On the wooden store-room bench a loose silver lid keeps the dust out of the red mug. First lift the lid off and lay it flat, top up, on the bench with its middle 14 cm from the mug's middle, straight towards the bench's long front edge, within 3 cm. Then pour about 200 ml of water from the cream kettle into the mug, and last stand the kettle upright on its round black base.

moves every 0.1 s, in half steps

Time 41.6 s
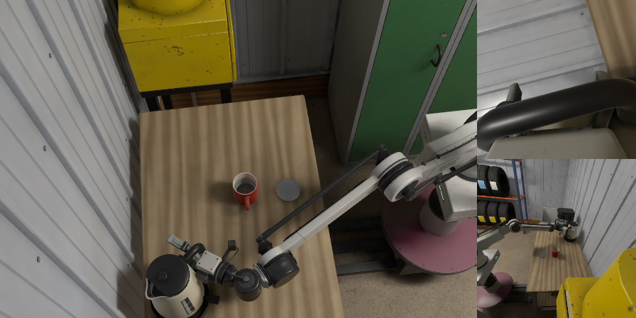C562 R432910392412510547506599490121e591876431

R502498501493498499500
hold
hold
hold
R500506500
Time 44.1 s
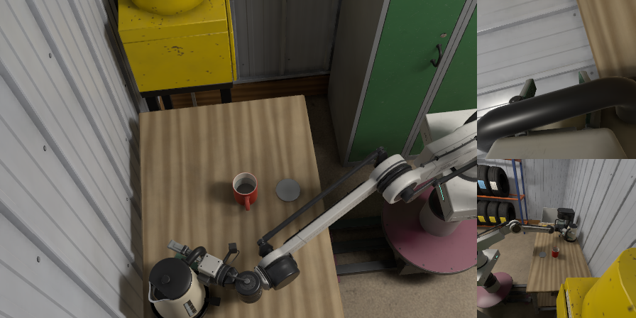C562 R432917392412510546506599489078e590879430

R507502498504500498500
R515502494507498498464
R527500489508498496500
R537498484505498497485
R552496475
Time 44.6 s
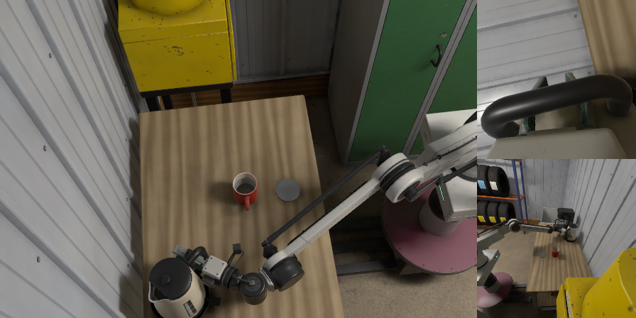C562 R437917390412509546507600494031e592875430

R562494469501500498496
R570492462
R572490461
R573492462
R577486460500502500521
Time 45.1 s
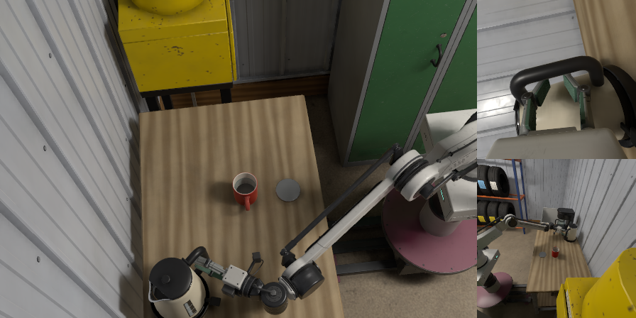C562 R450915383411509546508600495027e600865426

R574470460
R570450462500502500540
R564434467500500500540
R555428471500500500540
R542438478500500500529
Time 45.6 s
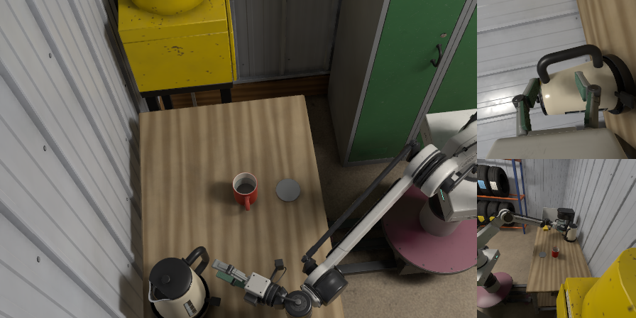C562 R466906375412509546508600495066e609854425

R530454483500500500540
R515474492500500500539
hold
R501498498
hold
